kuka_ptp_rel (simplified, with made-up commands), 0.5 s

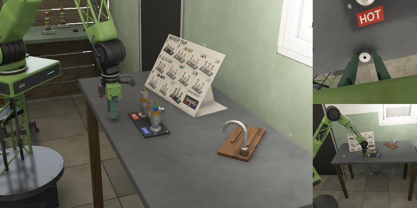R joints 17 39 113 0 27 -62, 755 -209 11, 0 0 -100, 71 -70 0, 37. Torso joints 563. Base. Camera 1435 -1300 616, -38 83 -40, 91 42 0

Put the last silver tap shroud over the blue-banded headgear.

PTP_REL {A1 -0.02, A2 0.06, A3 0.02, A4 -0.02, A5 -0.07, A6 0.04}
GRIP(19.1)
